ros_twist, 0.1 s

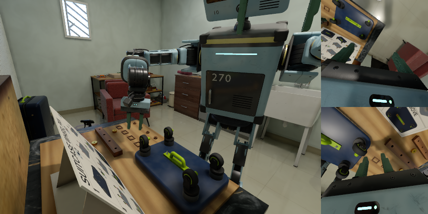R 509 -282 164, 2 -9 -100, 58 -81 8, 36. L 485 117 512, 0 0 -100, 0 100 0, 110. Base. Camera 927 124 439, -79 -53 -31, -56 83 3

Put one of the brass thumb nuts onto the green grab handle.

right_twist: {linear: {x: 0.039, y: -0.257, z: -0.055}, angular: {x: 0.15, y: -0.27, z: -0.77}}
right_gripper: {position: 0.036}
left_twist: {linear: {x: 0.000, y: 0.000, z: 0.000}, angular: {x: 0.00, y: 0.00, z: 0.00}}
left_gripper: {position: 0.110}
cmd_vel: {linear: {x: 0.000, y: 0.000}, angular: {z: 0.00}}
